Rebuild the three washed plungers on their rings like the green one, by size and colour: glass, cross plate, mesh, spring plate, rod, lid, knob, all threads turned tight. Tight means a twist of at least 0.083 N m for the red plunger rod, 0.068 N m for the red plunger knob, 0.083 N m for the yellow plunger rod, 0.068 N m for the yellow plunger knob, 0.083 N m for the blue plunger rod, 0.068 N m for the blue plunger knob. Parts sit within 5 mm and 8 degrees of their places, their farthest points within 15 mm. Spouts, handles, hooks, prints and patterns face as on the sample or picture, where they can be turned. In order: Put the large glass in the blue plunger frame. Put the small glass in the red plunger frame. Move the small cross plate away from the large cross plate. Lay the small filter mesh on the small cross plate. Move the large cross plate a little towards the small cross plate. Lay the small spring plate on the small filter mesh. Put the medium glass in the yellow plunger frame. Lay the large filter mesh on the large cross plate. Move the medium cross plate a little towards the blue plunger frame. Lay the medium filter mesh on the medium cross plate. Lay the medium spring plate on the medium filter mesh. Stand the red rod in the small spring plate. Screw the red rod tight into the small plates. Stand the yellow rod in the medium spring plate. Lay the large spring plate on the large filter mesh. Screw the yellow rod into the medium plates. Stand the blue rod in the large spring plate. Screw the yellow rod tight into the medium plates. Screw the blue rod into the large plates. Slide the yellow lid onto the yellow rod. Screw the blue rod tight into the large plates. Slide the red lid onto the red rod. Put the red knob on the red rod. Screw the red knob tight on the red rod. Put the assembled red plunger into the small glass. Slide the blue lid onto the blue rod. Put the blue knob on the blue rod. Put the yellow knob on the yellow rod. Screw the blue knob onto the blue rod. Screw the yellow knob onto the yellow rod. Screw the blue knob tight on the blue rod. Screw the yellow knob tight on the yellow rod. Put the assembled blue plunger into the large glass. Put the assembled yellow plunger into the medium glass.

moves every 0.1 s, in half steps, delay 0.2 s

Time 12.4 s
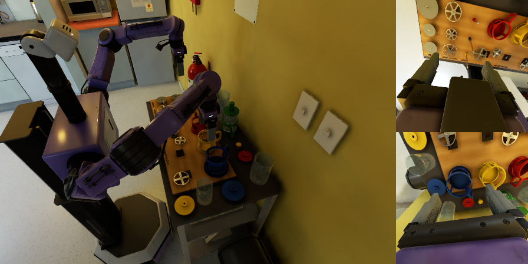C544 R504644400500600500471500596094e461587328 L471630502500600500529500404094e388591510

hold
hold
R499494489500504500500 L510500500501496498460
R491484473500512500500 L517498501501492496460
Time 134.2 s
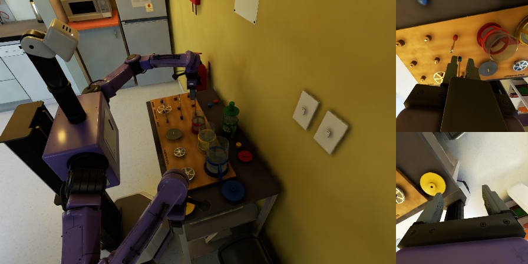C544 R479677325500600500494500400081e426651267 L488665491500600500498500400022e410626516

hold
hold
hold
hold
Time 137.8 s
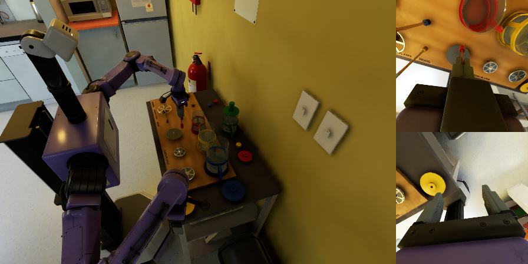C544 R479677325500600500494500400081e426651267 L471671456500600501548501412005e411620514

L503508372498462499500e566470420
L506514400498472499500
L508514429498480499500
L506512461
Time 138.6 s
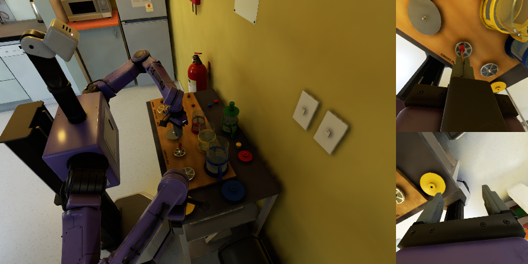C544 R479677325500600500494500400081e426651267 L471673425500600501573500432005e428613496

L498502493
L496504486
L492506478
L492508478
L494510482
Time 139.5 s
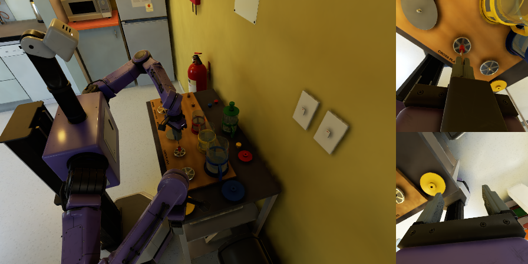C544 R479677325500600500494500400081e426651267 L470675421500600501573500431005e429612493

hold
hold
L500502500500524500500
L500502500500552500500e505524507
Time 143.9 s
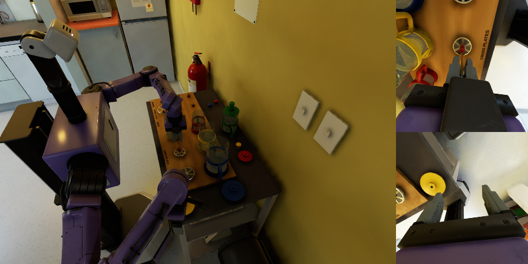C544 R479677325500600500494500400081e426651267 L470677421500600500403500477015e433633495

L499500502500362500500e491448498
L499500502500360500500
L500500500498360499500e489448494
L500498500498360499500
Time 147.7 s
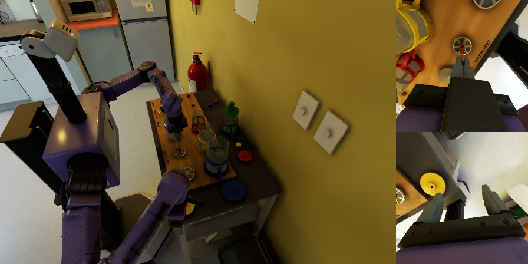C544 R479677325500600500494500400081e426651267 L470677421500600500409500459005e432628495

L500502500500638500500
L500502500500638500500e506562487
L500502500499630502500
L500502500499614502500
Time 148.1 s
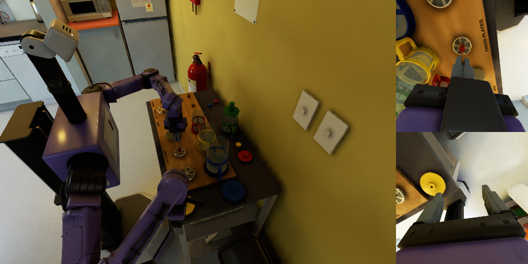C544 R479677325500600500494500400081e426651267 L470677421500600500406500534005e433637495

L500502500500584500500
L498500499500550500500e502526491
hold
hold
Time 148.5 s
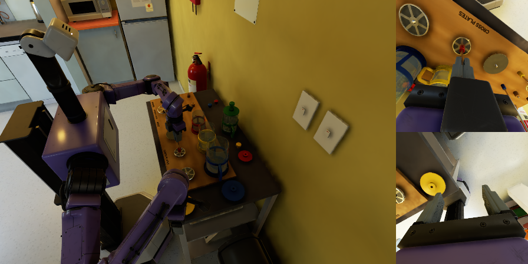C544 R479677325500600500494500400081e425651267 L470677421499600500446500584005e434644493

hold
hold
hold
hold
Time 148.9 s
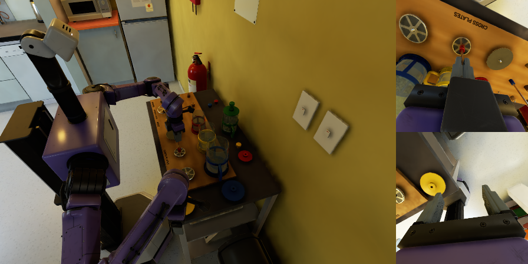C544 R479677325500600500494500400081e426651267 L470677421500600501455499589005e434646492

hold
L498502499
hold
hold
L498502499499500502510
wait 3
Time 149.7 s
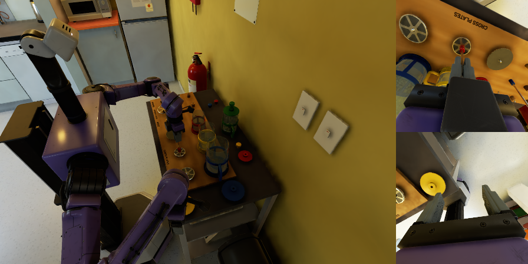C544 R479677325500600500494500400081e426651267 L469678421500600501455499589014e434646492

L500498500498496499500
L500498500498474499500
L500498500500446500500
L500500500500412500500
L500500500500386500500e497448513
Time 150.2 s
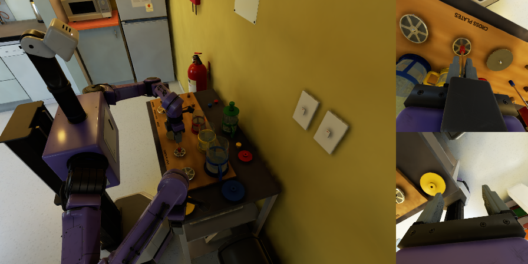C544 R479677325500600500494500400081e426651267 L469678420500600500452500588015e434647493

L500500500501370498500e498448509
L500500500500364500500
L502498501500362500500e496448505
L502498501500362500500
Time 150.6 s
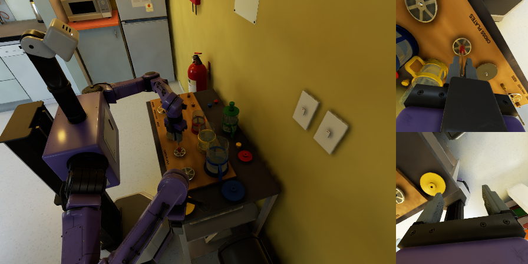C544 R479677325500600500494500400081e426651267 L469678420500600500414500550015e433639494

L500500500500362500500e493442502
L499500502500360500500e493442499
L500500500500360500500
L500498500500360500500e491448498
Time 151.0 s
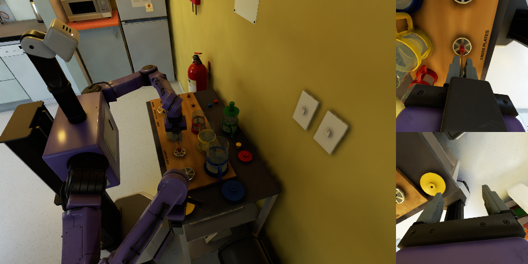C544 R479677325500600500494500400081e426651267 L470678420500600500403500477015e433630495

L500498500498362499500
L500500500498362499500e489448494
L499500502500362500500
L500500500500360500500e487442487
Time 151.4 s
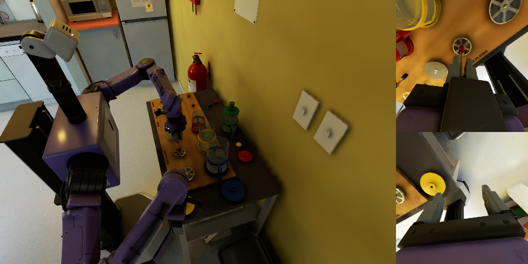C544 R479677325500600500494500400081e426651267 L470678420500600500446500416015e431621495

L500498500500360500500e486444486
L500498500500360500500
L500498500500362500500e484444482
L499500502500364500500e483444479
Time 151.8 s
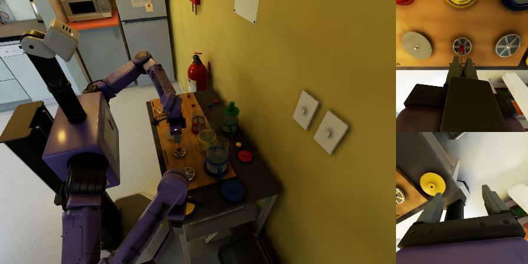C544 R479677325500600500494500400081e426651267 L470678420500600501520501402015e429612493

L500500500498378499500
L500500500498398499500
L500500500500434500500
L500498500500466500500
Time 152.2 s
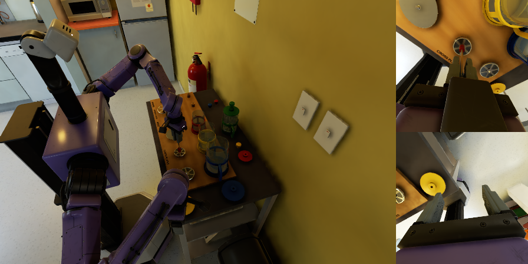C544 R479677325500600500494500400081e426651267 L469678420500600501581501441015e427603490

hold
hold
hold
L499500502500500500485
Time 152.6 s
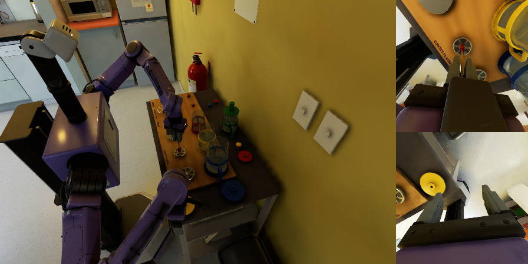C544 R479677325500600500494500400081e426651267 L470678420500600500594500467015e425599487

hold
hold
hold
L500500500500504500500
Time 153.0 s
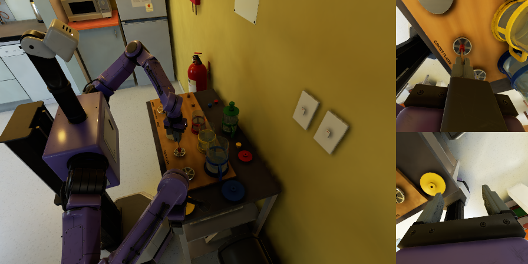C544 R479677325500600500494500400081e426651267 L469678420500600500595500467005e425599488

L500500500500526500500
L500500500500554500500
L500502500500588500500e513536518
L500502500500614500500
L502502501500630500500e517558527
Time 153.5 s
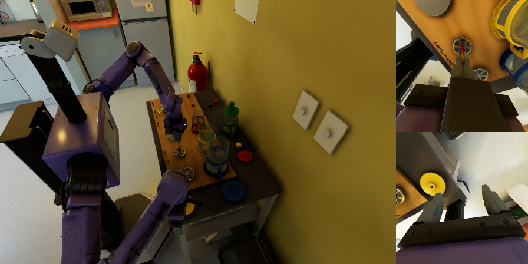C544 R479677325500600500494500400081e426651267 L469678420500600500591500457005e426599488

L502502501500636500500e517562524
L502502501500638500500
L503502500500638500500e515562520
L501502498500640500500
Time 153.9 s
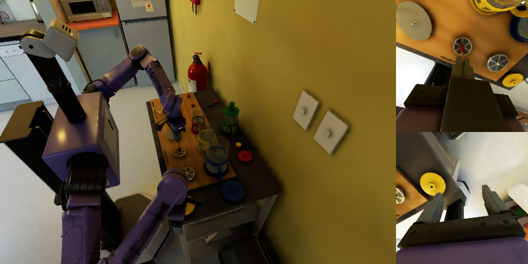C544 R479677325500600500494500400081e426651267 L469678421500600501546501411005e428607492

L501502498498640499500e513564516
L501502498497640500500
L501502498497640500500e510566513
L501502498497638500500
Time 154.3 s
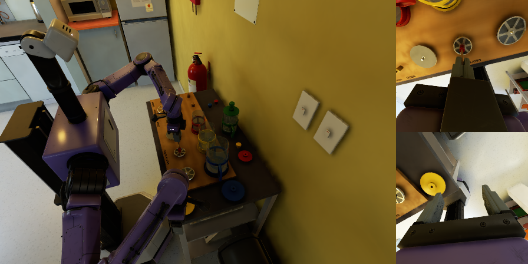C544 R479677325500600500494500400081e426651267 L469678421500600501471501404005e430616494

L500502497497638500500e510564503
L500502497497638500500
L500502497497640500500e508564499
L500502497497640500500
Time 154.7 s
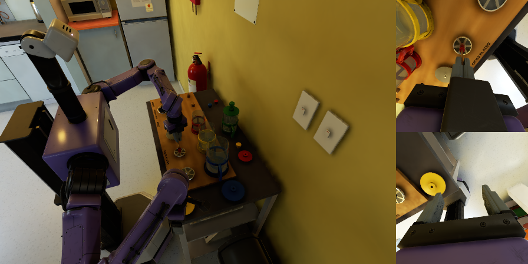C544 R479677325500600500494500400081e426651267 L470678421500600501413500450005e432625495

L500502497497640500500e505568494
L500502497497640500500
L500502497497638500500e503564492
L500502497499622502500
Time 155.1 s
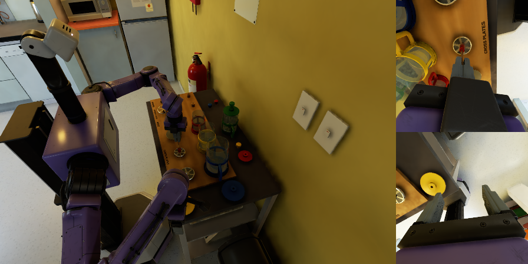C544 R479677325500600500494500400081e426651267 L470678421500600501403500525005e433634495

L497502498499602502500e502548491
L497502498499566502500
hold
L498502499499514502500
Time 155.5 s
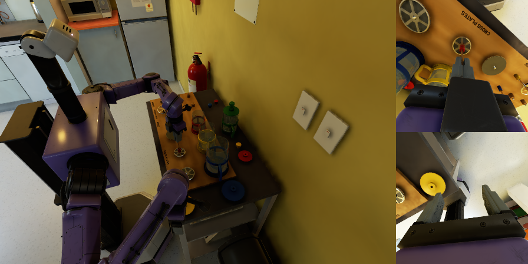C544 R479677325500600500494500400081e426651267 L470678421500600501441499581005e434642494

hold
hold
hold
L497502498499498502510
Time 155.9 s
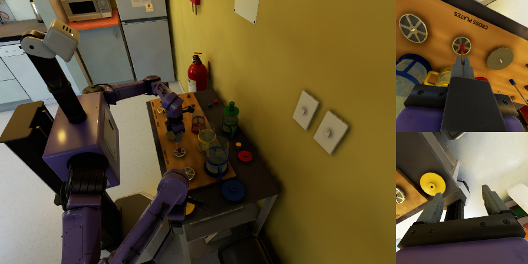C544 R479677325500600500494500400081e426651267 L470678421500600500455500589005e434645493

hold
L498500499
hold
L500498500500486500500
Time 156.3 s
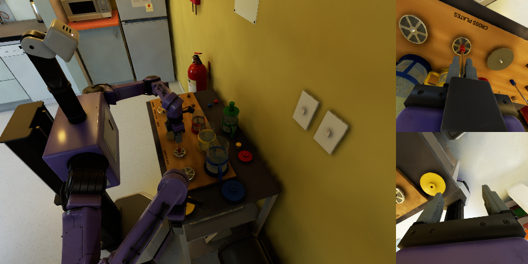C544 R479677325500600500494500400081e426651267 L470678421500600500455500589015e434645493

L500500500500462500500
L500500500500428500500e497470510
L500500500500398500500e497458510
L500500500500376500500e497454510
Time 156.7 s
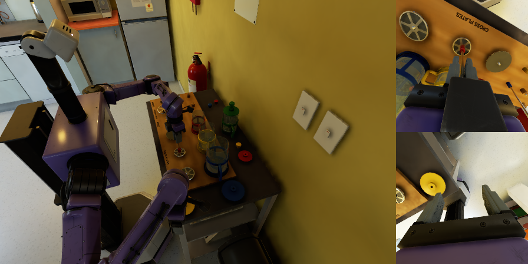C544 R479677325500600500494500400081e426651267 L470678420499600500446500584015e434644493

L500500500500366500500
L500500500500362500500e495446506
L500498500500362500500
L499498502500360500500e493444502
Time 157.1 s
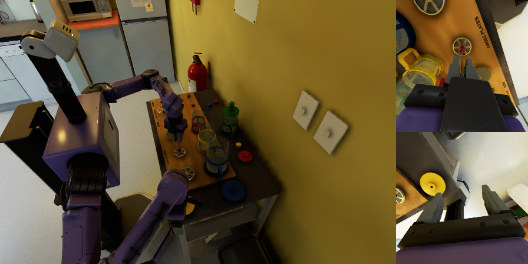C544 R479677325500600500494500400081e426651267 L470678420500600500406500533015e433637495

L499498502500360500500
L499500502500360500500e492446497
L500500500500362500500
L500500500500362500500e492450494
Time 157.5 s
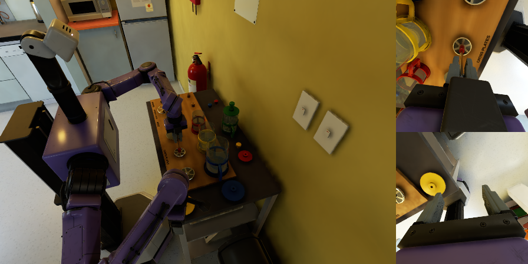C544 R479677325500600500494500400081e426651267 L470678421500600500409500459015e432627496

L500500500500362500500
L500500500500360500500e489448491
L500500500500360500500
L500498500500360500500e486446486
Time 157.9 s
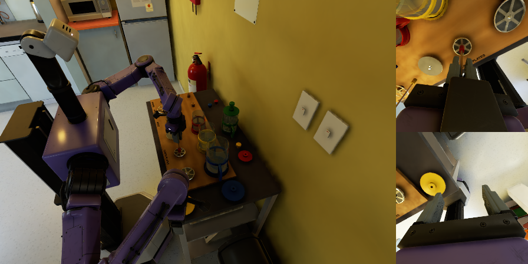C544 R479677325500600500494500400081e426651267 L469678420500600500463500407015e431619495

L500498500500362500500
L500498500500362500500e484446482
L500500500500362500500e483444479
L500500500501370498500e483448479
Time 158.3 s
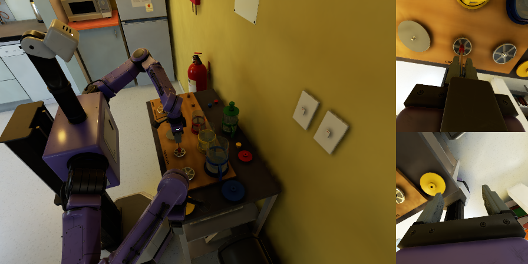C544 R479677325500600500494500400081e426651267 L470678420500600500538500407015e429609492

L499500502501386498500
L500500500501416498500
L500498500500450500500
hold
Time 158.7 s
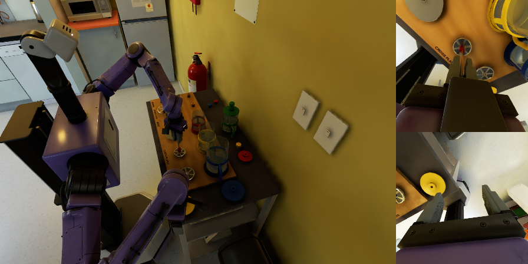C544 R479677325500600500494500400081e426651267 L469678420500600501588500453015e426601488

hold
hold
hold
L499500502498500499485
Le501506506
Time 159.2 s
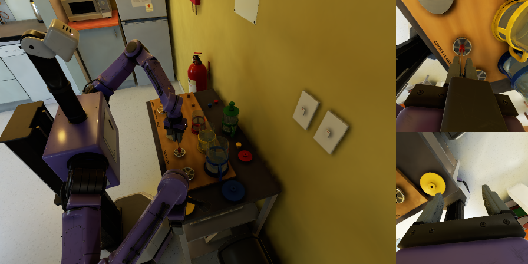C544 R479677325500600500494500400081e426651267 L470678420500600501595501467015e425598487

hold
L500500500500500500500
L500500500500514500500
L500500500500538500500e508518509
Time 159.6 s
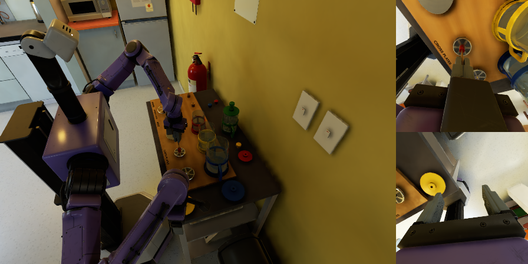C544 R479677325500600500494500400081e426651267 L469678421500600500595500467005e425598487

L500500500500572500500
L500500500500602500500e515546522
L500500500500624500500
L500500500499634502500e518562525
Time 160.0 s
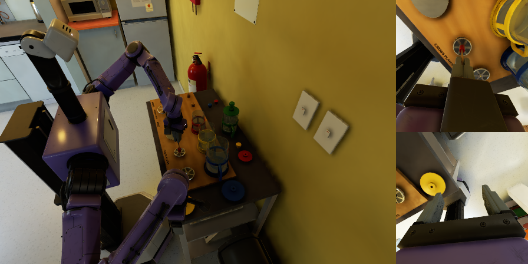C544 R479677325500600500494500400081e426651267 L469678421500600501588500453005e426600488

L500500500499638502500
L500500500499638502500e517564521
L501500498500638500500
L501500498500638500500e513562516
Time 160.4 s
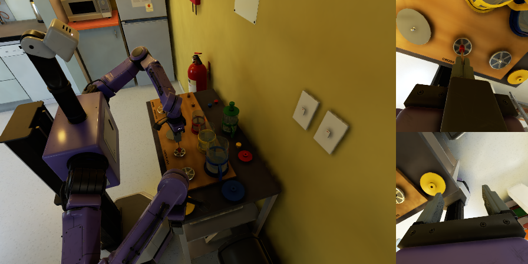C544 R479677325500600500494500400081e426651267 L469678421500600501537501407005e428608492

L501500498500640500500
L500502500499640502500e511564512
L500502500497640500500
L498502499497638500500e508564509
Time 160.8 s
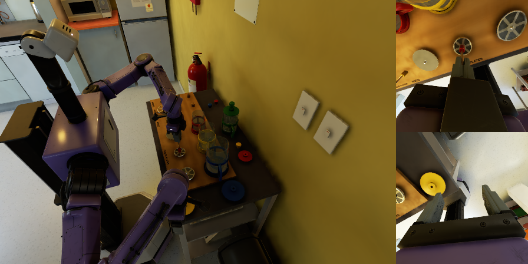C544 R479677325500600500494500400081e426651267 L470678421500600501463501407005e431618494

L498502499497638500500
L500502497500640500500e510560497
L500502497500640500500
L500502497500640500500e509562495
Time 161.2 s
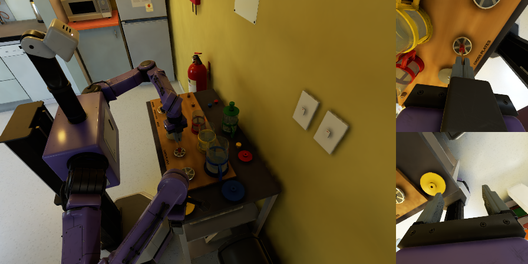C544 R479677325500600500494500400081e426651267 L470678421500600500409500459005e432627496

L500502497499640502500
L498502499497640500500e505568491
L498502499497630500500
L498502499497614500500
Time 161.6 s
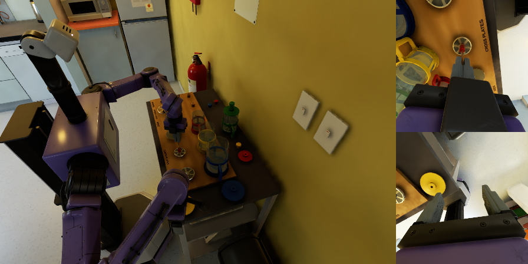C544 R479677325500600500494500400081e426651267 L470678421500600501406500534005e433635495

L498502499499584502500e502538491
L498502499499550502500
hold
hold
